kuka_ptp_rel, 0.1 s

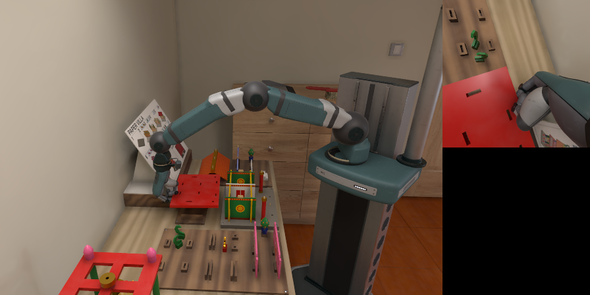R joints 44 65 58 57 -27, 494 -423 68, -57 18 -80, 76 -24 -60, 0, tips 21 44 80, 20 39 113, 6 43 74. Torso joints 636. Base. Camera 1067 432 745, -63 -66 -42, -72 69 -1

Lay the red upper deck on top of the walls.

PTP_REL {A1 0.00, A2 -1.34, A3 -0.14, A4 1.50, A5 0.00}
